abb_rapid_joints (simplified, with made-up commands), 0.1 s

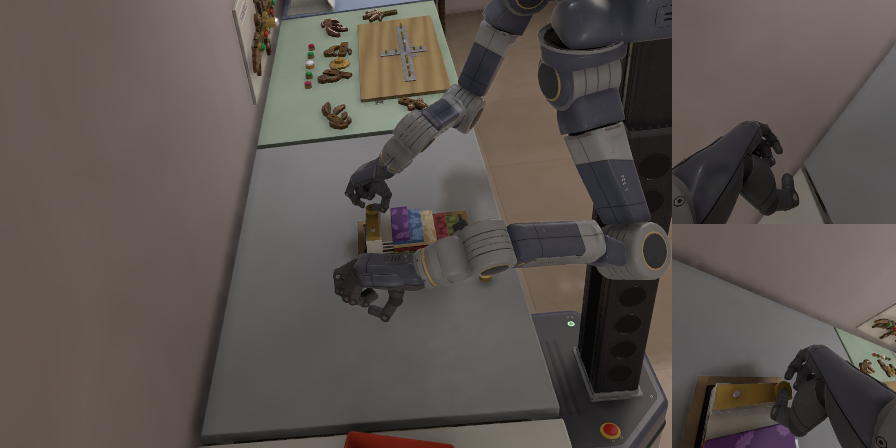R joints -7 29 -53 89 -15 -105 84, 443 4 65, 1 1 -100, 86 -51 1, 7, tips 19 33 103, 17 67 108, 7 44 71, -10 41 62, -22 39 56. L joints -73 -33 110 104 71 -55 -52, 467 437 193, 54 10 -84, -82 29 -49, 18, tips 17 -24 107, 17 -70 108, 6 -44 74, -10 -40 66, -21 -39 60. Torso joints 620. Base. Camera 390 1211 944, 9 -80 -60, -99 -1 -14
T_ROB_R: MoveAbsJ [-6.9,28.8,-53.5,89.3,-15.2,-104.8,84.1], v10, fine, tool0;
T_ROB_R: g_MoveTo 7.0;
T_ROB_R: Set_thumb [18.9,33.4,103.4];
T_ROB_R: Set_index [17.3,66.5,107.6];
T_ROB_R: Set_middle [6.6,44.4,71.2];
T_ROB_R: Set_ring [-10.1,41.0,62.3];
T_ROB_R: Set_little [-21.6,39.2,55.8];
T_ROB_L: MoveAbsJ [-73.2,-32.6,110.3,104.2,70.6,-54.6,-51.8], v10, fine, tool0;
T_ROB_L: g_MoveTo 18.1;
T_ROB_L: Set_thumb [16.8,-23.6,106.6];
T_ROB_L: Set_index [17.1,-69.8,107.8];
T_ROB_L: Set_middle [6.3,-43.6,74.4];
T_ROB_L: Set_ring [-9.8,-40.3,66.1];
T_ROB_L: Set_little [-21.4,-38.7,59.9];
Set_torso [619.9];
Set_base [0.0,0.0,0.0];

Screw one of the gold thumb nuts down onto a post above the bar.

T_ROB_R: MoveAbsJ [-7.0,28.7,-53.6,88.8,-14.9,-104.6,83.9], v30, fine, tool0;
T_ROB_R: g_MoveTo 21.5;
T_ROB_R: Set_thumb [15.4,19.5,106.9];
T_ROB_R: Set_index [16.6,70.1,107.6];
T_ROB_R: Set_middle [6.6,43.6,74.0];
T_ROB_R: Set_ring [-10.2,40.8,64.4];
T_ROB_R: Set_little [-21.6,39.2,57.7];
T_ROB_L: MoveAbsJ [-73.6,-32.8,110.3,103.9,70.5,-54.4,-51.7], v20, fine, tool0;
T_ROB_L: g_MoveTo 18.5;
T_ROB_L: Set_thumb [16.9,-23.7,106.8];
T_ROB_L: Set_index [16.9,-69.4,107.0];
T_ROB_L: Set_middle [6.3,-43.8,73.8];
T_ROB_L: Set_ring [-9.9,-40.2,65.7];
T_ROB_L: Set_little [-21.0,-38.8,59.5];
Set_base [0.1,0.1,0.0];
